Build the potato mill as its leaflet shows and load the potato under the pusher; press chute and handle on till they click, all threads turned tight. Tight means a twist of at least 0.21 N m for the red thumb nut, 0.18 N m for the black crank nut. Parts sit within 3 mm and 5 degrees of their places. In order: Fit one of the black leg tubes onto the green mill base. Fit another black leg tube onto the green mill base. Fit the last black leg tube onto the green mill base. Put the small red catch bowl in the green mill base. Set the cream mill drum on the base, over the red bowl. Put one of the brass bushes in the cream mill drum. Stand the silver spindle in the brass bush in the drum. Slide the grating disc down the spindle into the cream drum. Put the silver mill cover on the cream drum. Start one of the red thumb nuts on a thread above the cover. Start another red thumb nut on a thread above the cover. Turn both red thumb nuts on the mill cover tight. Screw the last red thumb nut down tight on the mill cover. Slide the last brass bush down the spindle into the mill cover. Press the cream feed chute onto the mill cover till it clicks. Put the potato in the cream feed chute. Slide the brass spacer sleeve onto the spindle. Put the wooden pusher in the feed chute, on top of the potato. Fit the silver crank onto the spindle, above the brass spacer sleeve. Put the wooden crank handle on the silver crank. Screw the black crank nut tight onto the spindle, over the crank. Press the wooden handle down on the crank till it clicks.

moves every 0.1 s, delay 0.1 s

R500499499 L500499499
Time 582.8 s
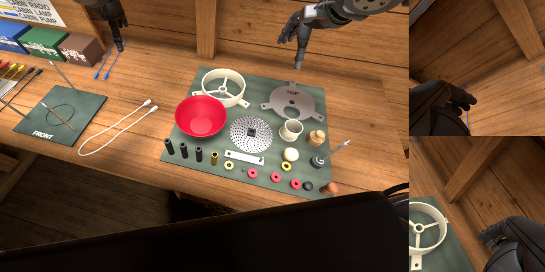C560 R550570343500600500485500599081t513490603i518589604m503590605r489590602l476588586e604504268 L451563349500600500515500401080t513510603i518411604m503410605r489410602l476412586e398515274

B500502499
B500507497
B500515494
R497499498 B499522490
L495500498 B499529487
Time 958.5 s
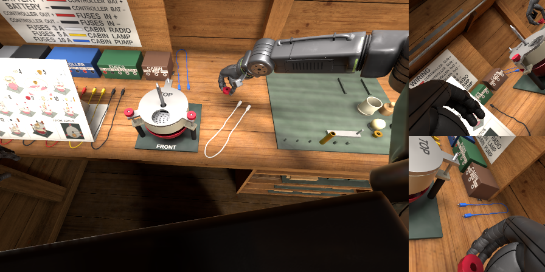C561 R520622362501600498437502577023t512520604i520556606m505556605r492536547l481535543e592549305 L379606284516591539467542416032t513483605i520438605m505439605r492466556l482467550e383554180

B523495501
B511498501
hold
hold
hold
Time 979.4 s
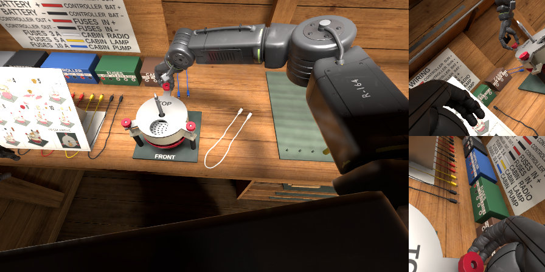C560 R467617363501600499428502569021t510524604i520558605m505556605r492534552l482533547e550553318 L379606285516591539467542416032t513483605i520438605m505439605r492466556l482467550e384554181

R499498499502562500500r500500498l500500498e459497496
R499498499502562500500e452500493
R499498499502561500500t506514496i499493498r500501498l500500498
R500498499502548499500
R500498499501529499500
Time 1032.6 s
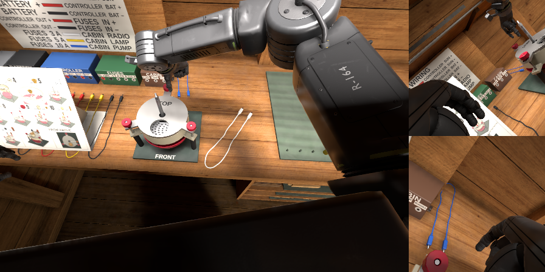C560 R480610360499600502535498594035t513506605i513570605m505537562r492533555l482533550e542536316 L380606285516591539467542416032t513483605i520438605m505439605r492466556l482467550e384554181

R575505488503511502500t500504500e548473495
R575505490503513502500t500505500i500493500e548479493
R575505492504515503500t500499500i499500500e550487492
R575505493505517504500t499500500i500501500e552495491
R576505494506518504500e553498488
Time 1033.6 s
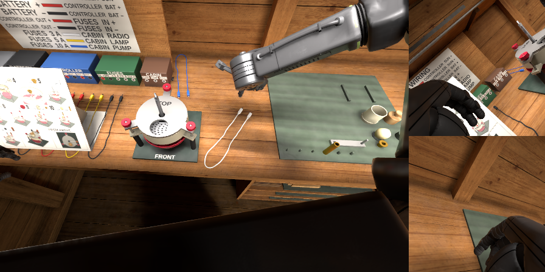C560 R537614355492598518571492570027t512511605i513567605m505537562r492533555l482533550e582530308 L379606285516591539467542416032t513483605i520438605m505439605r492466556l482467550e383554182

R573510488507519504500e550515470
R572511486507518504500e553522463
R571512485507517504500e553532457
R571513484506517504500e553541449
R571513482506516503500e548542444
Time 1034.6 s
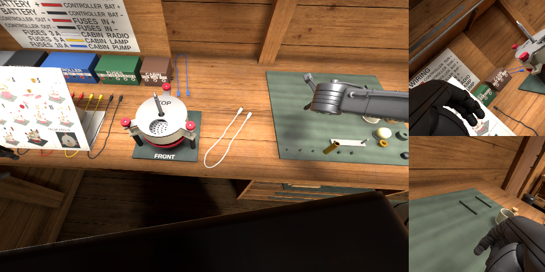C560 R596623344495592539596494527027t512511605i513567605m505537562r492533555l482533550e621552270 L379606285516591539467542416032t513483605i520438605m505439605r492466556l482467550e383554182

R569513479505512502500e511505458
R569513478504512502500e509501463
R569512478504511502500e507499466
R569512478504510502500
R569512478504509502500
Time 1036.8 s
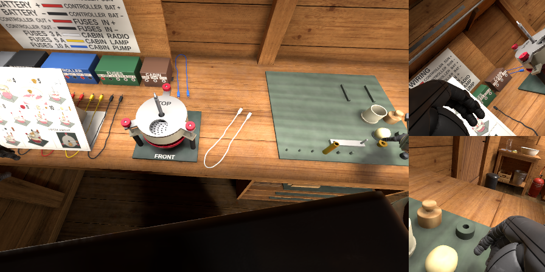C560 R669643323503587550600500495027t512511605i513567605m505537562r492533555l482533550e626556249 L379606285516591539467542416032t513483605i520438605m505439605r492466556l482467550e383554182

hold
R500505501
R499510501
R499516502
R499519501
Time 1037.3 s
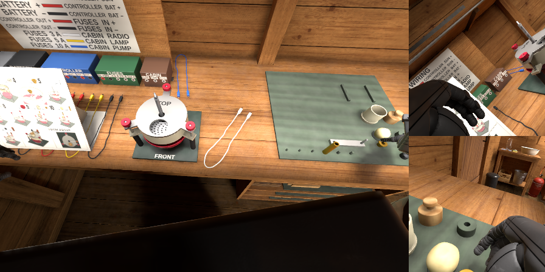C560 R669645323503587550600500495027t512511605i513567605m505537562r492533555l482533550e626556251 L379606285516591539467542416032t513483605i520438605m505439605r492466556l482467550e383554182

R500518500
R500515499500500500500
R499510500
hold
hold
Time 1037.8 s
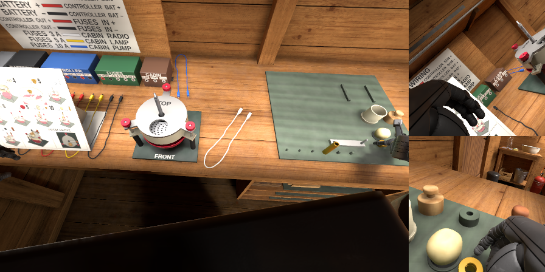C560 R668652323502587550600500496027t512511605i513567605m505537562r492533555l482533550e625558258 L379606285516591539467542416032t513483605i520438605m505439605r492466556l482467550e383554182

Rt501503500i500498500
R500499499t501505500i500495500
hold
Rt500505500i500496500
Rt500504500i500496500
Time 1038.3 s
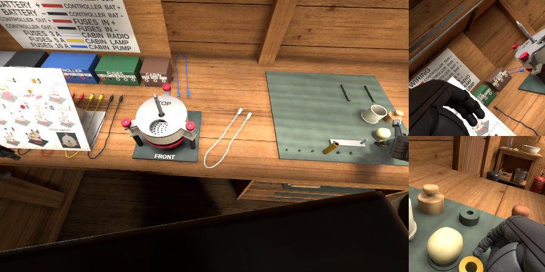C560 R668652323502587550600500495020t513516605i513562605m505537562r492533555l482533550e625558258 L379606285516591539467542416032t513483605i520438605m505439605r492466556l482467550e383554182

Rt500505500i500496500
Rt500505500i500496500
Rt500505500i500496500
Rt500502499i500498499
Rt500506499i500494499m500500498r500501499l500500498
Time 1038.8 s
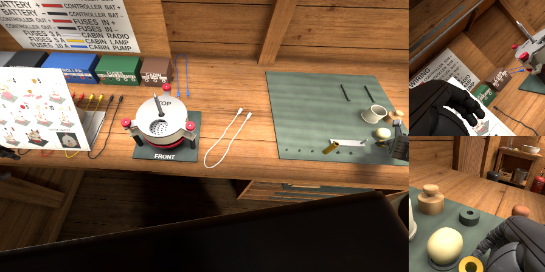C560 R668652323502587550600500495015t513521605i513559605m505536562r492533555l482533550e625558258 L379606285516591539467542416032t513483605i520438605m505439605r492466556l482467550e383554182

R500498499m500500497r500500498
R500492499t500506499r500500497
R500484500t500507499i501493499m500500497l500500498
R500479500r500500498
R500479499m500500497r500501498l500500498e504492483
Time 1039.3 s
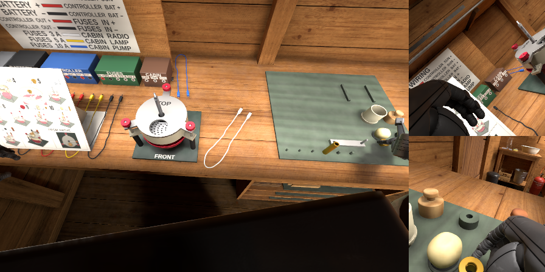C560 R669648323503587550600500495014t513521605i513558605m505537558r492533552l482533547e626557254 L379606285516591539467542416032t513483605i520438605m505439605r492466556l482467550e383554182

R500485499e503493489
hold
Rr500501499l500501499
hold
hold
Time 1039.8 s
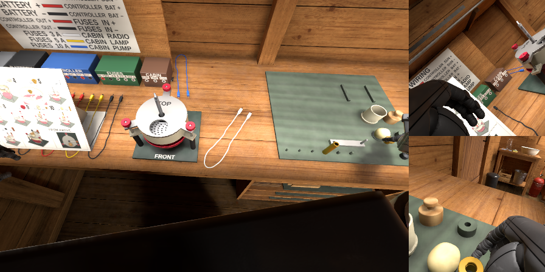C560 R669645323502587550600500495013t513521605i513558605m505537556r492535550l482534546e626555252 L379606285516591539467542416032t513483605i520438605m505439605r492466556l482467550e383554182

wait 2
R493492500
R484484501500499500500
R469476503500496500500
R454471505500492500500
R443471507500489500500
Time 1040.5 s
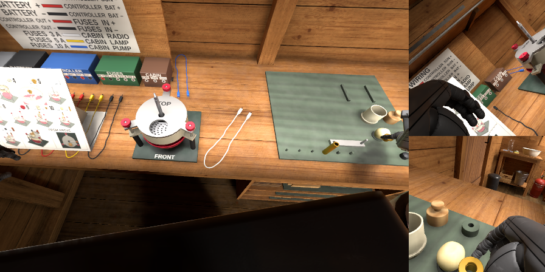C560 R660638324501587550600500499013t513521605i513558605m505537556r492535550l482534545e627553246 L379606285516591539467542416032t513483605i520438605m505439605r492466556l482467550e383554182

R437472510500486500500
R435474512500483501500
R434476514501481501500
R435478515501480501500
R434479516500479500500
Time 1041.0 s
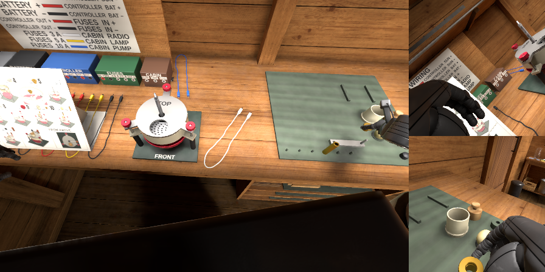C560 R633627329489587549598500522013t513521605i513558605m505537556r492535550l482534545e627551240 L379606285516591539467542416032t513483605i520438605m505439605r492466556l482467550e383554182

R434480516500478500500
R433480516500477500500
R434481516500475501500
R434481516500475501500
R435482514500475501500
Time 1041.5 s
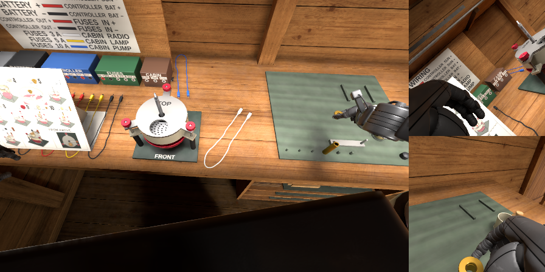C560 R609620335476587543587500549013t513521605i513558605m505537556r492535550l482534545e627551242 L379606285516591539467542416032t513483605i520438605m505439605r492466556l482467550e383554182

R436483513500475501500
R437484511500475501500
R437484510501475500500
R437484508501475500500
R438484507500475500500
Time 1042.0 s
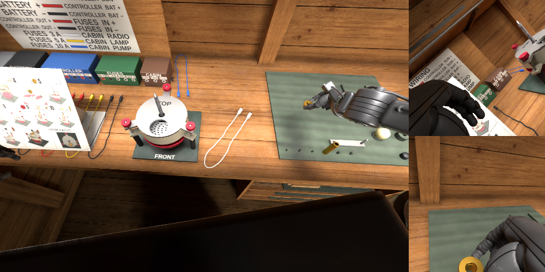C560 R579613341462587531562500579013t513521605i513558605m505537556r492535550l482534545e626552252 L379606285516591539467542416032t513483605i520438605m505439605r492466556l482467550e383554182

R438484505500475501500
R438485503500475501500
R437485501500475501500
R436485500500475500500
R435485498500475500500e486503540
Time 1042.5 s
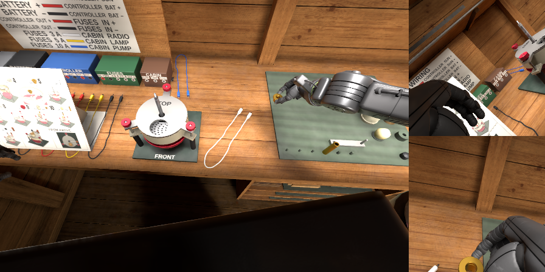C560 R555607342454587516534500594013t513521605i513558605m505537556r492535550l482534545e624554262 L379606285516591539467542416032t513483605i520438605m505439605r492466556l482467550e383554182

R434485497500475501500
R433485495500475501500
R432485494500476501500
R432485493500477500500
R431485492500477500500e466496548
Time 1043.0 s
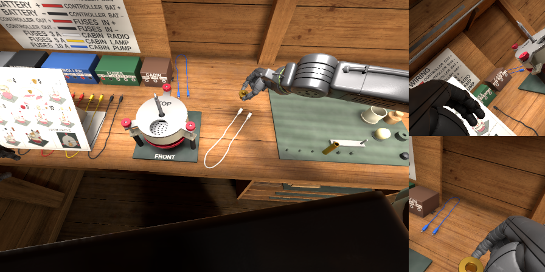C560 R526601340451587499498500600013t513521605i513558605m505537556r492535550l482534545e617556280 L379606285516591539467542416032t513483605i520438605m505439605r492466556l482467550e383554182

R431485492500478501500
R431485491501479501500
R431485492501481501500
R431486492500483500500
R431487493500485500500e446494538
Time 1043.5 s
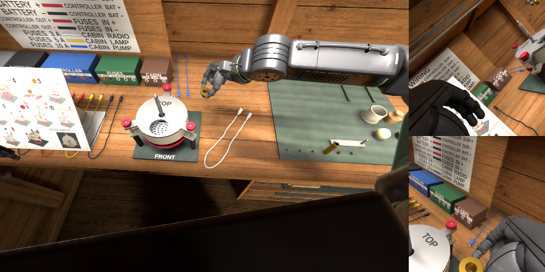C560 R497595337453587484468500595013t513521605i513558605m505537556r492535550l482534545e601554300 L379606285516591539467542416032t513483605i520438605m505439605r492466556l482467550e383554182

R432487495500487501500e443492534
R436488496500491501500e444493528
R444490497500494501500e449495522
R457493499
R470496500
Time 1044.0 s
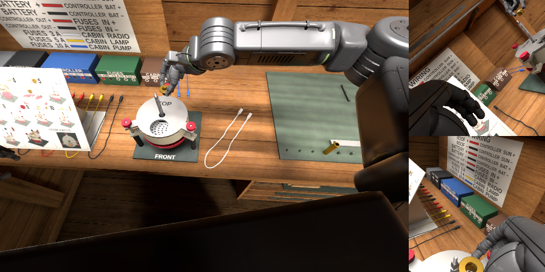C560 R471591335457587476454501589013t513521605i513558605m505537556r492535550l482534545e578552313 L379607285516591539467542416032t513483605i520438605m505439605r492466556l482467550e384554182

R484498500
hold
R499499500
hold
hold
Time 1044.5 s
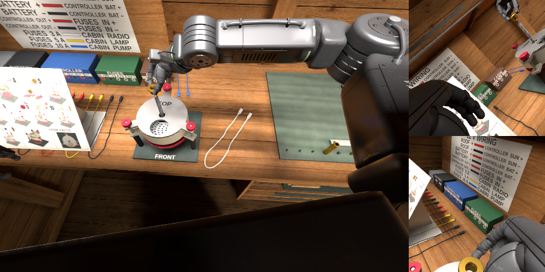C560 R464590335456587476453501588013t513521605i513558605m505537556r492535550l482534545e570552316 L379607285516591539467542416032t513483605i520438605m505439605r492466556l482467550e383554182

R501499499
hold
R502499498
R503499498
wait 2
R502499499
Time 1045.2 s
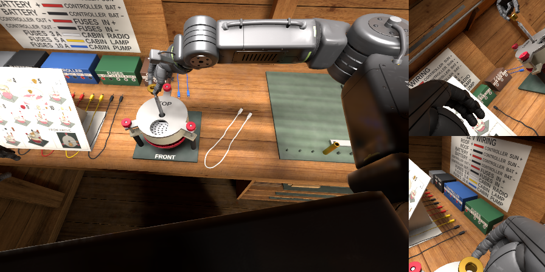C560 R465590335456587476454501589013t513521605i513558605m505537556r492535550l482534545e571552316 L379607285516591539467542416032t513483605i520438605m505439605r492466556l482467550e384554182

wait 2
R502503500501500500500
R501507501
R501511501
R501513500501501500500
R501514500
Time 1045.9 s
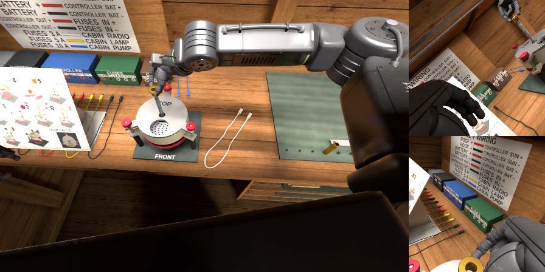C560 R465593336456587477454500589013t513521605i513558605m505537556r492535550l482534545e571553316 L379607285516591539467542416032t513483605i520438605m505439605r492466556l482467550e384554182

R502516499
R502519499
R502524499
R501530499e498516499
R501533499e497517499
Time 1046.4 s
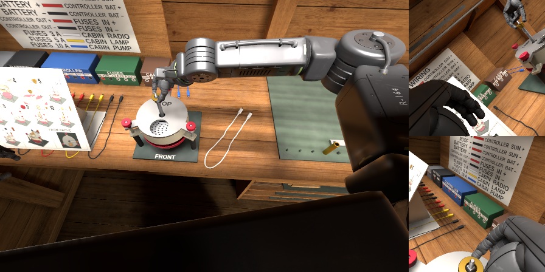C560 R465602336456587478454500589013t513521605i513558605m505537556r492535550l482534545e570559315 L379607285516591539467542416032t513483605i520438605m505439605r492466556l482467550e384554182

R501533499
R501530499
R502523499
R502517498
R502510499
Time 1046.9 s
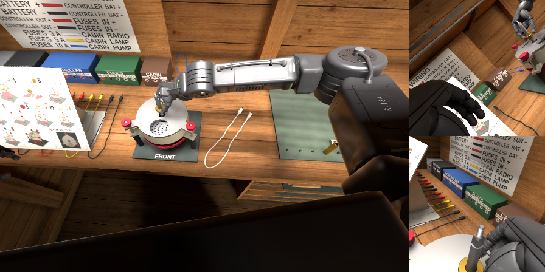C560 R465613336456587478454500589013t513521605i513558605m505537556r492535550l482534545e570565315 L379606285516591539467542416032t513483605i520438605m505439605r492466556l482467550e384554182

hold
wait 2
R501499499
hold
Rt501507498
R501500498
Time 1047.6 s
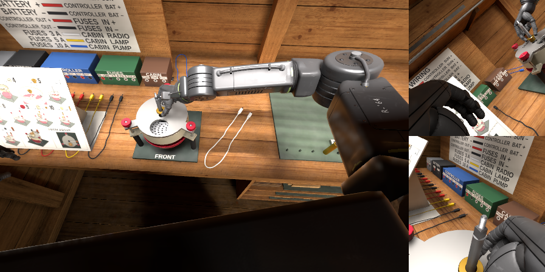C560 R465615336456587478454499589013t513521605i513558605m505537556r492535550l482534545e569567315 L379606285516591539467542416032t513483605i520438605m505439605r492466556l482467550e384554182

R500501498
R500502498
R501503498
R501504498
hold
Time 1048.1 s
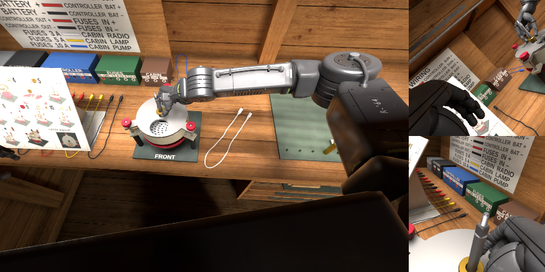C560 R465616335456587478454499589013t513522604i513558606m505537556r492535550l482534545e569567314 L379606285516591539467542416032t513483605i520438605m505439605r492466556l482467550e384554182

R501502499
hold
hold
hold
R501501499
R501503499
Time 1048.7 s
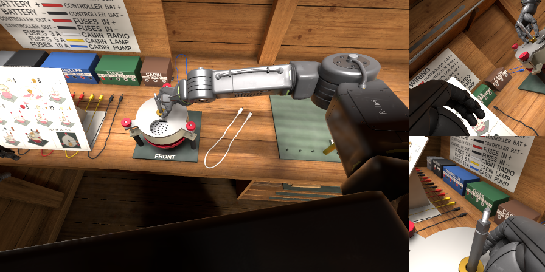C560 R465617335456587478454499589013t513522604i513558606m505537556r492535550l482534545e569568314 L379606285516591539467542416032t513483605i520438605m505439605r492466556l482467550e384554182

R501504499
R501504499
hold
hold
hold
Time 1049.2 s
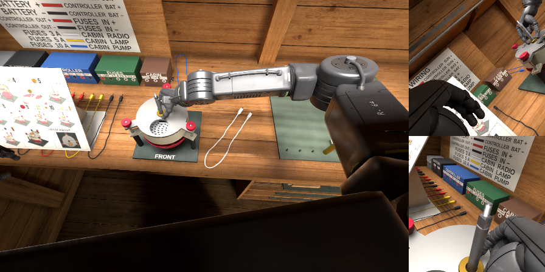C560 R465619335456587478454499589013t513522604i513558606m505537556r492535550l482534545e569569314 L379606285516591539467542416032t513483605i520438605m505439605r492466556l482467550e383554182

Rt500503499i500497499
Rt499500500i500499500
Rt500499500i500501500
Rt500498500i500502500
Rt500497500i500502500
Rt500497500i500503500
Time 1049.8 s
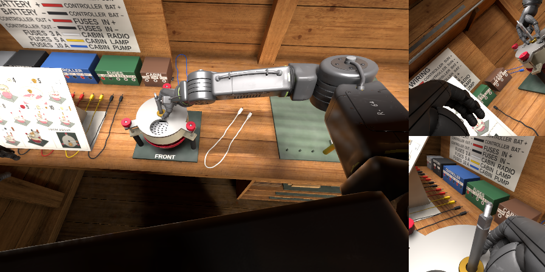C560 R465619335456587478454499589015t513520604i513560606m505537556r492535550l482534545e569569314 L379606285516591539467542416032t513483605i520438605m505439605r492466556l482467550e383554182

Rt500493500i500509500m500500502r500500502l500500501
Ri500509500m500500504r500500503l500499503
Ri500509500m500500505
Rm500500504l501499502
R503497500r500500502l501499502
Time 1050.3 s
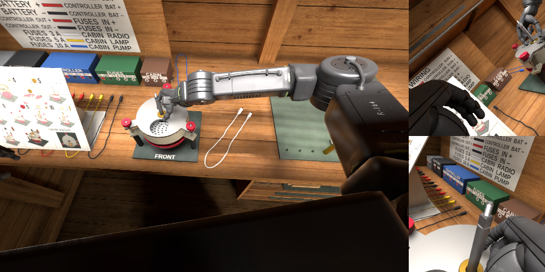C560 R465619335456587478454499589026t513513604i513568605m505536560r492535552l482533548e569569314 L379606285516591539467542416032t513483605i520438605m505439605r492466556l482467550e384554182

R505492501l500500501
R508486503i499498500m500500501l500500501
R511480504i500496500r500499501l500500501
R512479504i500496500e508482501
R510482503
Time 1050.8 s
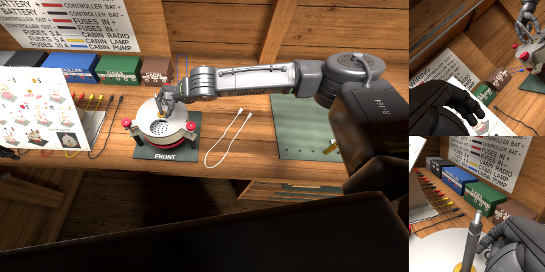C560 R467615336456587478454499589028t513512604i512569605m505536562r492535554l482533550e571567314 L379606285516591539467542416032t513483605i520438605m505439605r492466556l482467550e384554182

R507487502r500500501
hold
hold
hold
hold
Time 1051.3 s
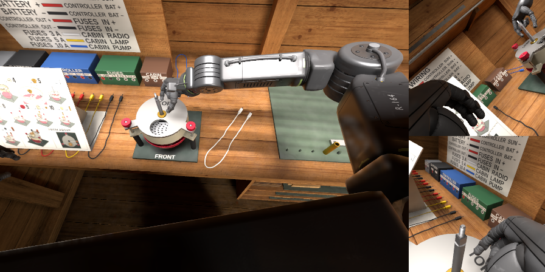C560 R469610337456587478454499589026t513512604i513567605m505536562r492534556l482533550e573562314 L379606285516591539467542416032t513483605i520438605m505439605r492466556l482467550e384554182

hold
Rt499497501i500503501m500500504
Rt499490501i502511501m499504519
Rt500483500i504517500m499523536
Rt500481498i506516499m499544537
Ri504511498m501547523
Ri503505498m501533506
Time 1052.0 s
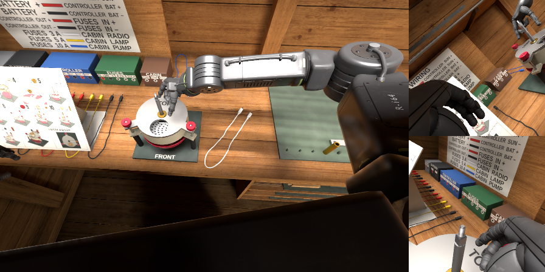C560 R469610337456587478454499589060t513497605i517584606m504556598r492534556l482533550e573562314 L379606285516591539467542416032t513483605i520438605m505439605r492466556l482467550e384554182

Ri502503499m501516500
hold
Rt500499500m500502500
hold
hold
R509493500t500505501i500497500m500497500
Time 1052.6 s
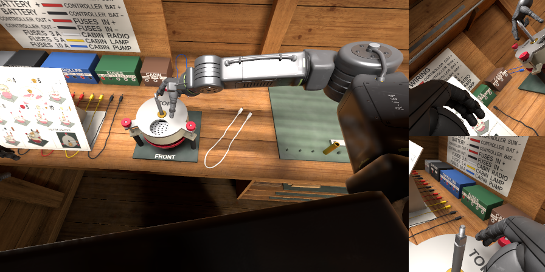C560 R469610337456587478454499589081t512489603i520588605m505590605r492534556l482533550e573562314 L379606285516591539467542416032t513483605i520438605m505439605r492466556l482467550e384554182

R518486501500500499500i500495500m500495500
R537484504500502498500i500496500m500495500
R553487505500503497500t500504500i500500499m500495500
R565492506501505496500e550486477
R571497507501506495500i500503498e552487472
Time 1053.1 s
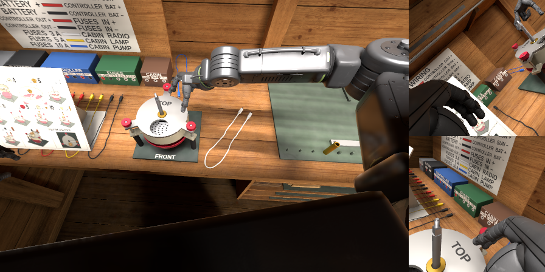C560 R484606339458589480457500590072t512496604i519580607m505583605r492534556l482533550e586558309 L379606285516591539467542416032t513483605i520438605m505439605r492466556l482467550e384554182

R572501507501507494500t500503500i500506498m500498500e549490469
R572504507500508493500t500500501i500499499m500499500e545493467
R572506507500508492500t500499500i501503498e543492465
R573508507501509492500t500499500i501503499e538493464
R572509507501509492500i501504498
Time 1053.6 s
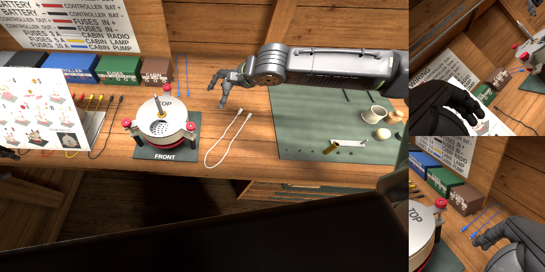C560 R511607342464592485467502594070t512497605i519578607m505581605r492534556l482533550e602555299 L379606285516591539467542416032t513483605i520438605m505439605r492466556l482467550e383554182

R572510507501510492500i500504498
R572512506501510492500
R572513506501510491500
R571513507501509491500
R571514507501509492500
